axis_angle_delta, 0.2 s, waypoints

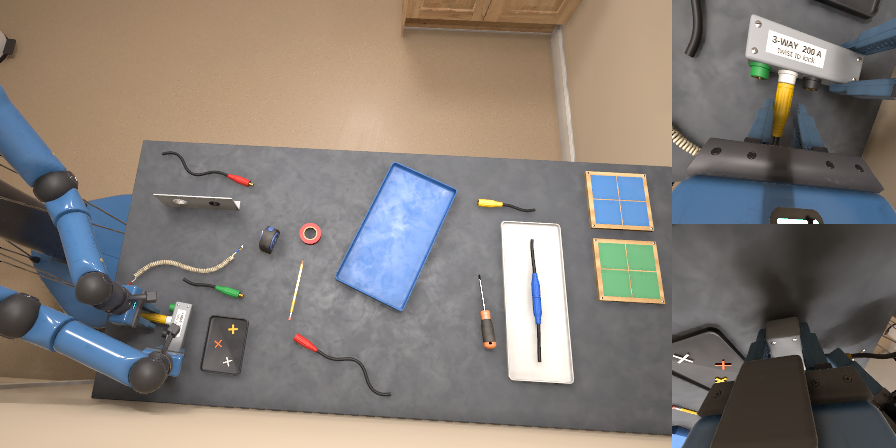R 638 -226 29, -20 18 -96, -97 -15 17, 44. L 553 -158 43, 29 -11 -95, 18 -97 17, 30. Base. Camera 1072 -122 1297, -10 28 -95, 95 31 -1

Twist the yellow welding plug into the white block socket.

right position: 0.0 0.0 0.0; rotation: -0.49 0.84 -0.24 0.3; gripper: 3.4
left position: 0.0 0.3 -0.1; rotation: -0.98 -0.16 0.15 11.8
base: 0.0 0.0 0.0
